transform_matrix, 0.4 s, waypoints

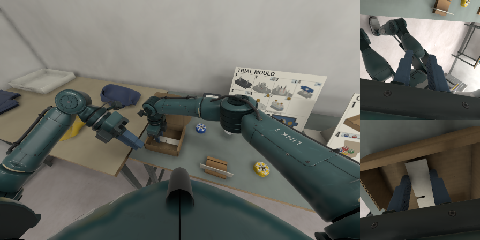R 476 105 28, 0 0 -100, 96 -27 0, 31. L 329 142 188, -20 -68 -71, -22 -67 71, 24. Base. Head 0 46. Camera 110 0 534, 70 0 -72, 0 -100 0
right matrix: 0.265 0.964 -0.001 0.476 0.964 -0.265 -0.005 0.105 -0.005 0.000 -1.000 0.028; gripper: 0.031
left matrix: 0.955 -0.217 -0.203 0.329 -0.297 -0.674 -0.676 0.142 0.010 0.706 -0.709 0.188; gripper: 0.024
base: 0.000 0.000 0.000
head: -0.001 0.801

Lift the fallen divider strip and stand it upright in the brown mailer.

right matrix: 0.299 0.954 -0.011 0.466 0.954 -0.299 0.013 0.101 0.009 -0.015 -1.000 0.094; gripper: 0.028
